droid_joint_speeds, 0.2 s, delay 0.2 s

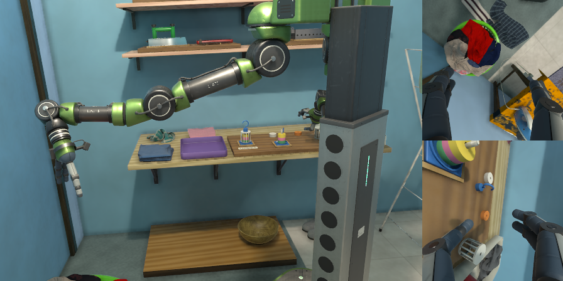R joints 51 -4 120 10 -95 -32, 443 -541 152, 84 -29 -47, 46 -10 88, 68, tips 0 -43 145, 12 42 147, -12 42 147. L joints 55 65 29 -36 -115 -65, 404 795 222, 0 0 -100, -100 0 0, 126, tips 0 75 145, 12 -74 147, -12 -74 147. Torso joints 619. Base. Camera -667 1106 676, 73 -62 -30, -66 -75 -4

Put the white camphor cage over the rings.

[0.04, 0.41, -0.30, -0.42, 0.15, -1.67, 0.46, 0.000, 0.000, 0.000, 0.000, 0.000, 0.000, 0.000, 0.000, 0.000, 0.00, 0.00, -0.01, 0.00, 0.00, 0.00, 0.00, 0.000, 0.000, 0.000, 0.000, 0.000, 0.000, 0.000, 0.000, 0.000, 0.000, 0.000, 0.000, 0.00]
